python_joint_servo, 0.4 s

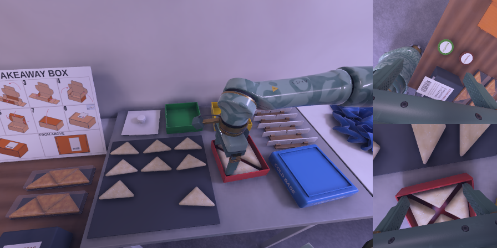R joints 101 58 -100 126 -127 97 -39, 414 -234 46, -1 0 -100, 98 -20 -1, 97. L joints 127 108 -98 138 148 -135 -9, 286 429 155, -1 0 -100, 100 0 -1, 110. Torso joints 236. Base. Head -21 46. Camera 187 -28 471, 66 -25 -71, -35 -94 0
right.servo_j([1.763, 1.007, -1.753, 2.207, -2.214, 1.697, -0.678])
right.gripper.move(0.097)
left.servo_j([2.222, 1.890, -1.711, 2.403, 2.576, -2.360, -0.150])
left.gripper.move(0.110)
torso.move(0.236)
base.move(0.000, 0.000, 0.000)
head.move(-0.358, 0.795)

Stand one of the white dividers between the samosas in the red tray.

right.servo_j([1.847, 1.189, -1.752, 2.181, -2.164, 1.748, -0.907])
right.gripper.move(0.056)
head.move(-0.355, 0.795)
